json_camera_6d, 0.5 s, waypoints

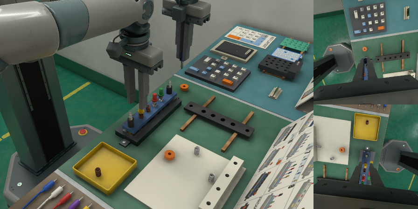R -51 -9 819, -1 78 63, -81 -38 45, 28. L 79 -151 933, -1 78 63, 80 38 -46, 10. Base. Camera 622, 0 -77 -63
{"right": {"position": [-0.051, -0.009, 0.819], "rotation": [-0.590, 0.505, -0.630, -0.807, -0.378, 0.454], "gripper": 0.028}, "left": {"position": [0.079, -0.151, 0.933], "rotation": [0.594, -0.502, 0.628, 0.804, 0.378, -0.459], "gripper": 0.010}, "base": [0.000, 0.000, 0.000]}

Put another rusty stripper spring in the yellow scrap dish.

{"right": {"position": [-0.024, -0.011, 0.866], "rotation": [-0.590, 0.509, -0.626, -0.807, -0.375, 0.455], "gripper": 0.028}, "left": {"position": [0.108, -0.177, 0.966], "rotation": [0.594, -0.508, 0.624, 0.804, 0.379, -0.457], "gripper": 0.000}, "base": [0.000, 0.000, 0.000]}
